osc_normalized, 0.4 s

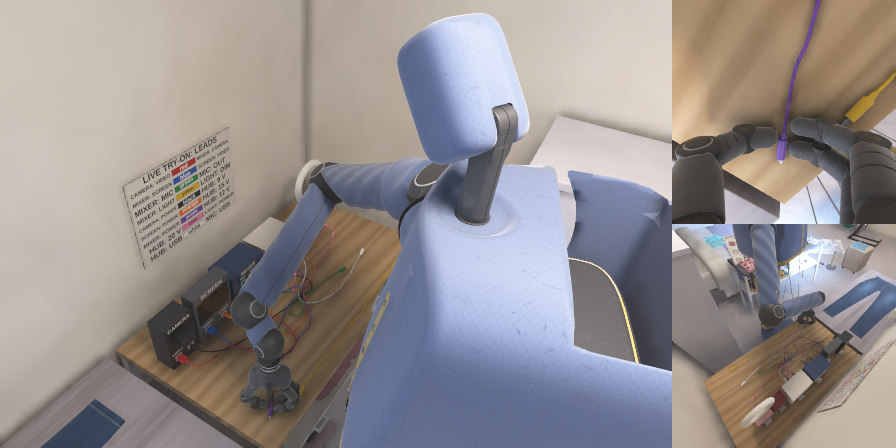R 429 -183 0, 1 2 -100, -94 -35 -1, 14, tips 0 -19 156, 15 17 158, -15 17 158. Base. Camera 96 514 1234, 19 -76 -61, -96 -28 4

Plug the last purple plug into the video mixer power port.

[0.001, 0.005, -0.008, 0.000, 0.000, 0.000, 0.70, 0.000, 0.006, 0.007, 0.000, 0.006, 0.008, 0.000, 0.005, 0.006, 0.000, 0.000, 0.000]
